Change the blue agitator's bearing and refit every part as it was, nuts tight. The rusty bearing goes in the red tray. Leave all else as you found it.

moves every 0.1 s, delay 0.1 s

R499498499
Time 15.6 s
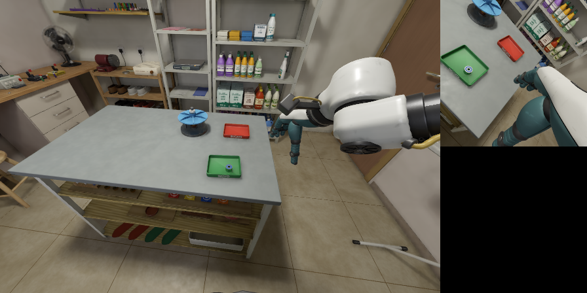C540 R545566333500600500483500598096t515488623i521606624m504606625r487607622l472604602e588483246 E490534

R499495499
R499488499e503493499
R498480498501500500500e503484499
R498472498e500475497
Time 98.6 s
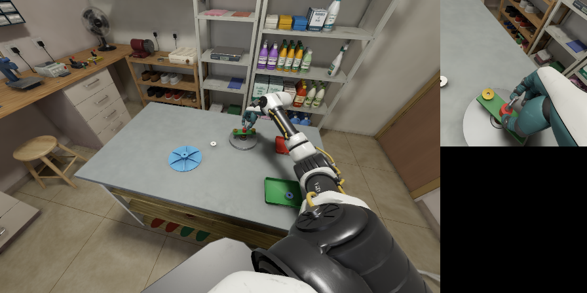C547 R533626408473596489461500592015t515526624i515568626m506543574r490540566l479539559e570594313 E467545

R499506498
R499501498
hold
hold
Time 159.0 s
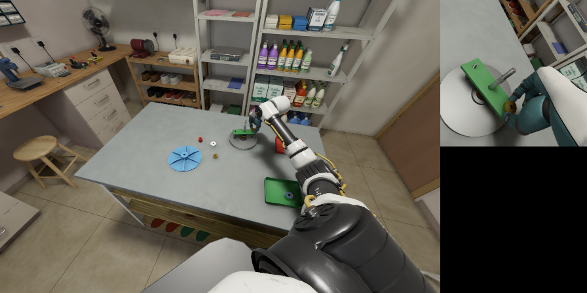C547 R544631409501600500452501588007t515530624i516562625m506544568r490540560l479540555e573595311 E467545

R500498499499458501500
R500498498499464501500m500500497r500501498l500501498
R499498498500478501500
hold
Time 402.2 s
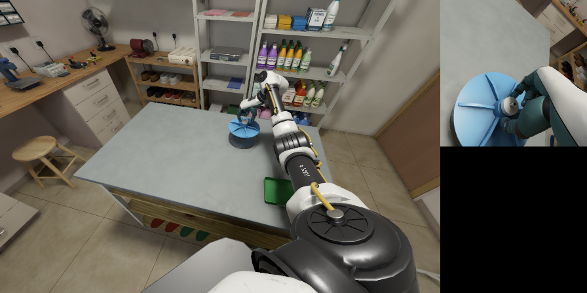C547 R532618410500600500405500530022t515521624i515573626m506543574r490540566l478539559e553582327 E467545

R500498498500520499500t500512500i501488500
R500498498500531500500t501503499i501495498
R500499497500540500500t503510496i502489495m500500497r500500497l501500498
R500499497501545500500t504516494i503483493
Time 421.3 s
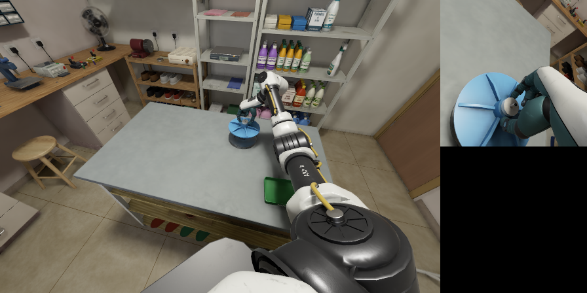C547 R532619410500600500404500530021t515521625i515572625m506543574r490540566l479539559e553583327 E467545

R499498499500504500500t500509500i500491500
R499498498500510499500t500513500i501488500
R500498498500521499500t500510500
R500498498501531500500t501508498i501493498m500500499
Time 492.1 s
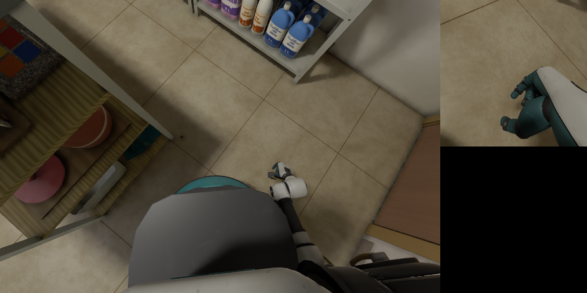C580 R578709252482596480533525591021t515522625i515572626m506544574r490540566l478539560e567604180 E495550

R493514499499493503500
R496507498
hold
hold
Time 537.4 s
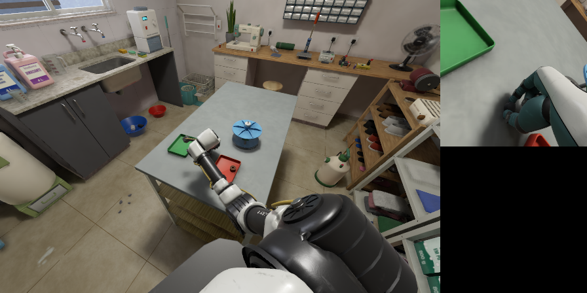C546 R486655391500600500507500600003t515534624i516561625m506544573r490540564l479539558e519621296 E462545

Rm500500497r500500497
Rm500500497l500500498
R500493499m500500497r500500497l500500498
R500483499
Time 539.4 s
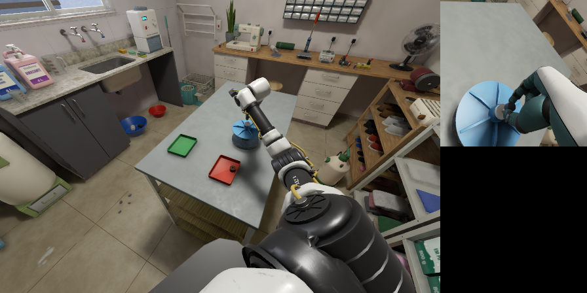C546 R536615419500600499507501600003t516534624i516560625m507545562r490543556l478542551e555595322 E462545

R501498499
hold
hold
R498505497
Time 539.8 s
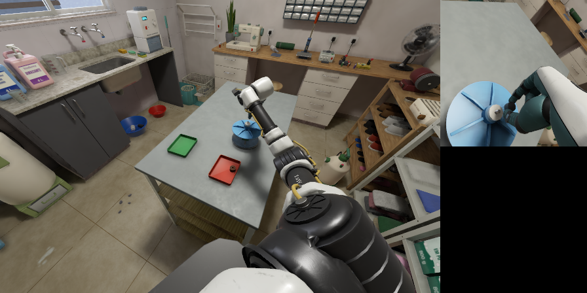C546 R538615420500600500508500600003t516534624i516560625m507545562r490543556l478542551e556594322 E462545

R496512495
R496513495
R498509497
R499507498
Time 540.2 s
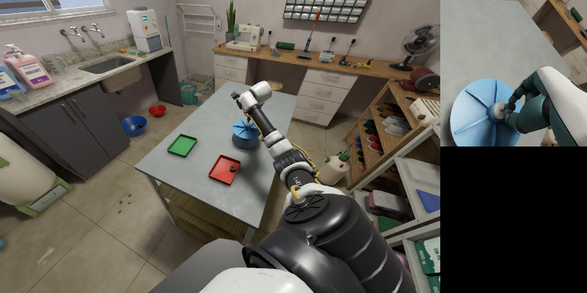C546 R537619419500600500508500600003t516534624i516560625m507545562r490543556l478542551e556596321 E462545

R499506498
R499503498
hold
hold
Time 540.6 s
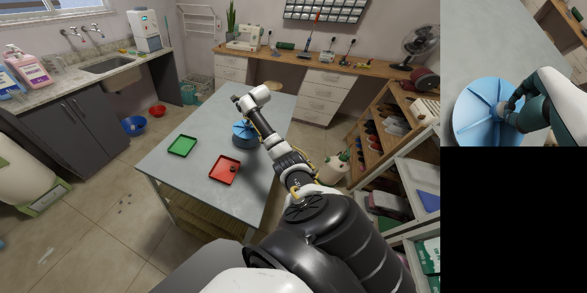C546 R537622419500600500508500600003t516534624i516560625m507545562r490543556l478542551e556597320 E462545

R500498499
hold
R500499499t501517494i503482493m500500501r500500501
R500501498t502522492i504477490
R500502498
R500503499t502523491i502477490
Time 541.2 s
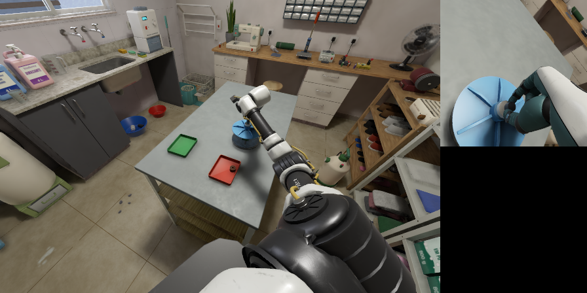C546 R537623419500600500508500600003t516535624i517560625m507545563r490543556l478542551e556597320 E462545

R499502499t506519493i497481492m500500499r499500499
Rt506516495i494488495
Rt508518494i495486494
Rt507521492i499481491
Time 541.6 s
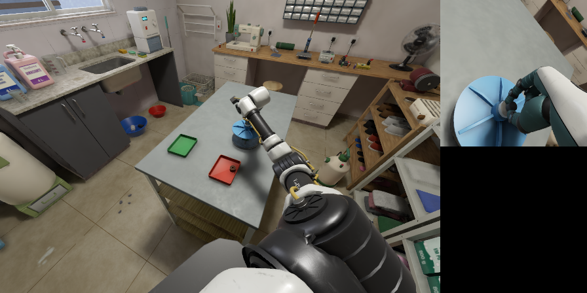C546 R536623420500600501508499600000t509536623i520557625m507545563r490543556l478542551e556598320 E462545

Rt506523491i502478490
Rt504518494i503483493
R502499498t501506498i502494498
R502498498t500499500i499502500
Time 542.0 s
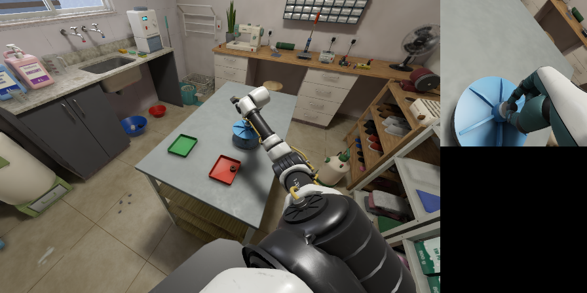C546 R536623420500600501508499600001t511535624i518558625m507545562r489543556l478542551e556598320 E462545

Rt500497500i499503500
R501497499t499496500i499505500
R501492499t501494500i498506500m500499505r500498504l500498503
R500487499t503495500i498506500m500498507r500499504l501497505
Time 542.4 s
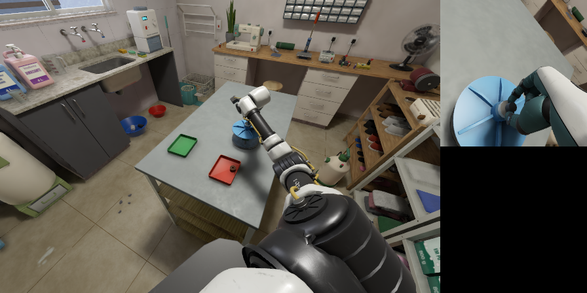C546 R537623419500600500508500600007t511531624i518561625m507545562r489543556l478542551e556598320 E462545

R500484499t503497500i498502500m500499508r501498507l500499503
R499486499t502500500m500500503l501499505
R500490499m500500502r500500504
Rm500500502r500500502l501499504
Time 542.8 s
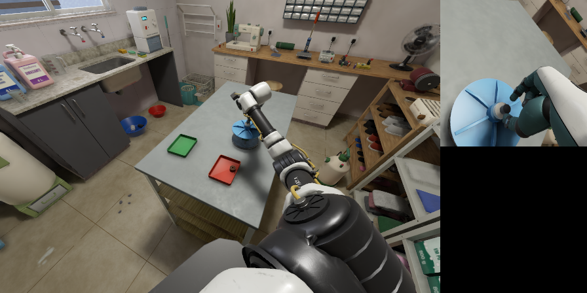C546 R537619420500600500508500600013t514527624i515566625m507543570r490540563l478540555e556596321 E462545

Rr500500502
Rt501500500m499500502
Rm499500502r500500501
R500498503m500500502
R501498511
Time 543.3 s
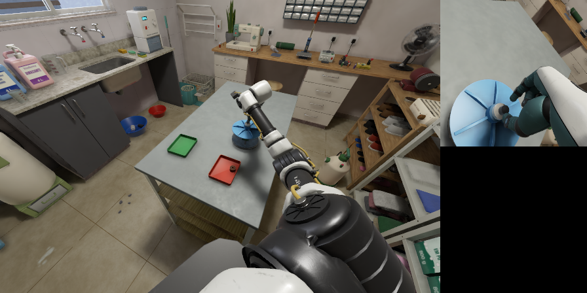C546 R537618420500600500508500600012t515528624i515566625m506543572r490540565l479539559e556596321 E462545

R501501513
R500505509500499500500
R500509503
R500511500
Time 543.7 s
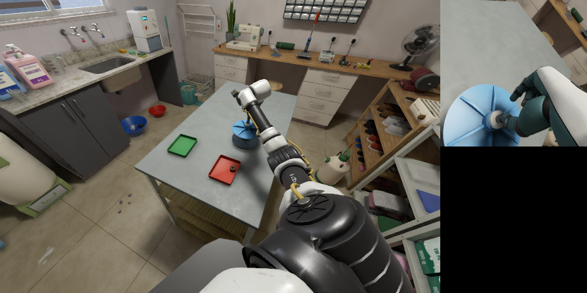C546 R537619424500600500508500600012t515528624i515566625m507543574r490540566l479539559e551594324 E462545

R500515498t500500501
R500520498
R500522499
hold
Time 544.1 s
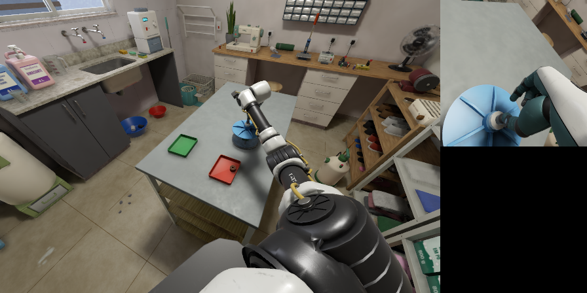C546 R538619426499600501507499600011t516528624i515566625m507543574r490540566l479539559e551594326 E462545

R500520501
R499515500t498498501
R499509500
R499503499t498499501
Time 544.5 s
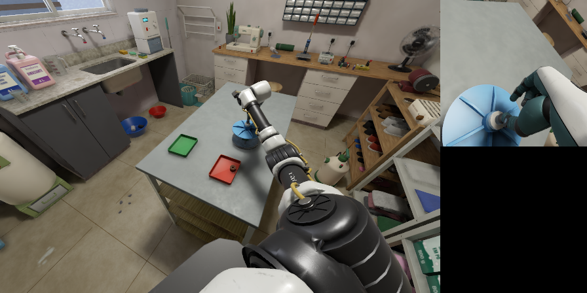C546 R538619427499600500507500600011t516528624i515566625m507543574r490540566l479539559e550594327 E462545

R499498499t498499501
R499494498t498500501
R499492497
R499492497
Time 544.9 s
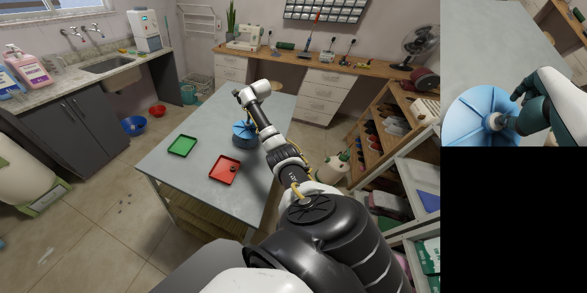C546 R538619425499600499507501600013t515526625i515566625m507543574r490540566l479539559e550594325 E462545

Rt501501499
hold
hold
R502489498t500494500i500506500
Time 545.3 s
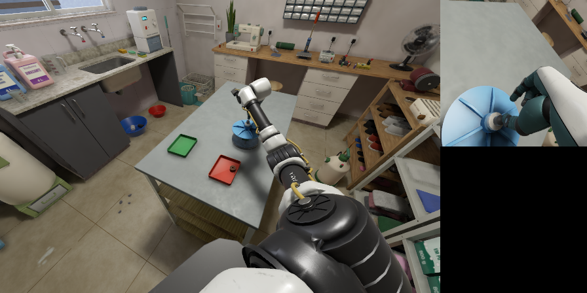C546 R537617425500600500507500600012t515527625i515566625m507543574r490540566l479539559e551594325 E462545

R508479497t500482500i500518500
R524475495t500478500i500522500
R541479493
R551483492
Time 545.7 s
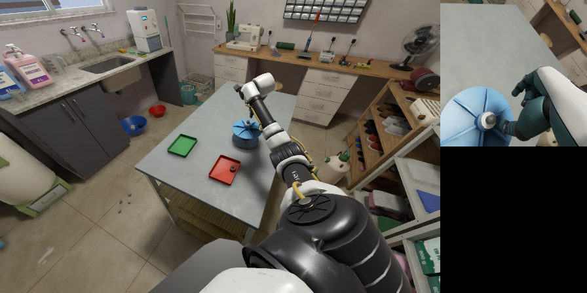C546 R541612424500600500507500600034t515513625i515582625m507543574r490540566l479539559e555591325 E462545

R552485492
R540488493
R527491494
R512494496
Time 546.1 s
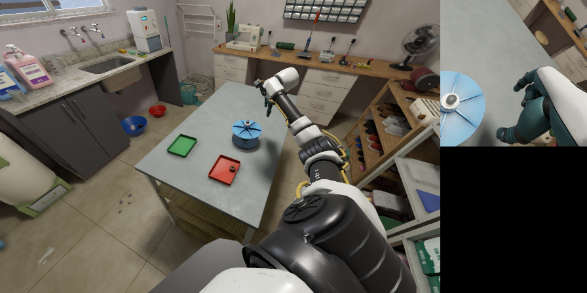C546 R560606422500600500507500600046t515504624i515589625m507543574r490540566l479539559e574581321 E462545

R504496498
hold
hold
hold
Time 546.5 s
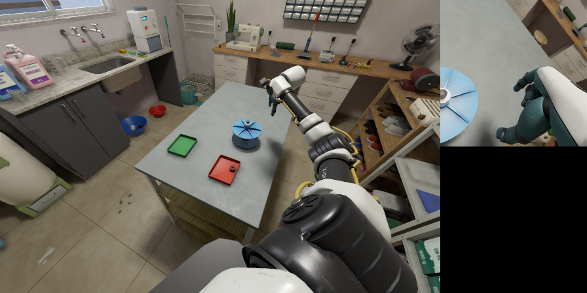C546 R564605421500600500507500600046t515504624i515589625m507543574r490540566l479539559e578578320 E462545

hold
hold
hold
hold
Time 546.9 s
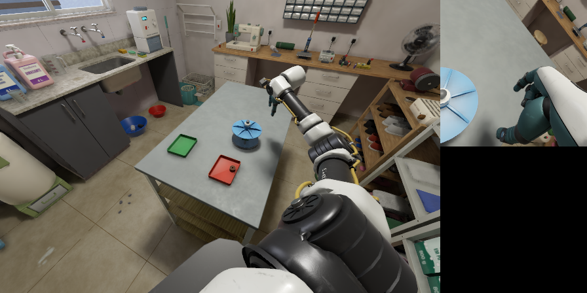C546 R564605421500600500507500600046t515504624i515589625m507543574r490540566l479539559e578578320 E462545

hold
hold
hold
hold
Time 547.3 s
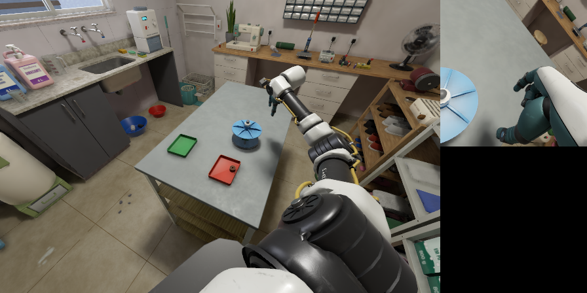C546 R564605421500600500507500600046t515504624i515589625m507543574r490540566l479539559e578578320 E462545

done
